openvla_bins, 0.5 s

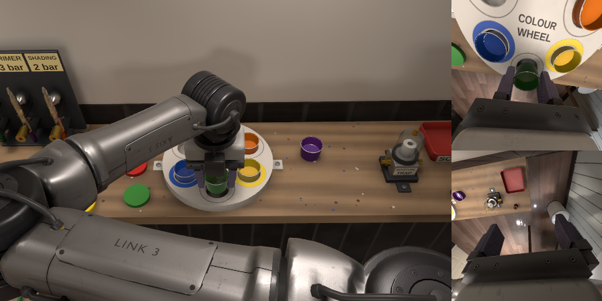R 500 -195 601, 1 66 75, 100 -4 2, 94. L -17 45 737, 1 67 75, 100 -1 0, 42. Base. Camera 637, -1 -66 -75

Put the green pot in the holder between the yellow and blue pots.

128 128 128 128 128 128 255 129 140 142 128 128 128 155 128 128 128
